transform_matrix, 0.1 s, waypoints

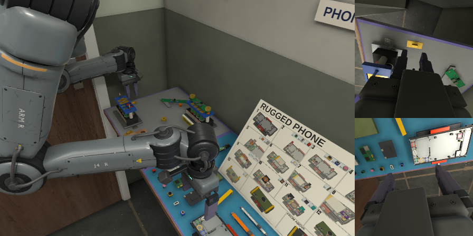R 240 -330 926, 0 0 -100, 0 -100 0, 94. L 332 380 863, 0 0 -100, 100 5 0, 30. Base. Camera 0 -640 1497, 40 69 -60, 86 -51 -2
right matrix: 1.000 0.000 0.001 0.240 0.000 -1.000 0.000 -0.330 0.001 0.000 -1.000 0.926; gripper: 0.094
left matrix: -0.055 0.999 -0.001 0.332 0.999 0.055 -0.002 0.380 -0.002 -0.002 -1.000 0.863; gripper: 0.030
base: 0.000 0.000 0.000

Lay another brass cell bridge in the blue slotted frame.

right matrix: 1.000 0.000 0.000 0.240 0.000 -1.000 0.000 -0.330 0.000 0.000 -1.000 0.926
left matrix: -0.054 0.999 0.000 0.333 0.999 0.054 0.001 0.384 0.001 0.000 -1.000 0.855
base: 0.000 0.000 -0.001
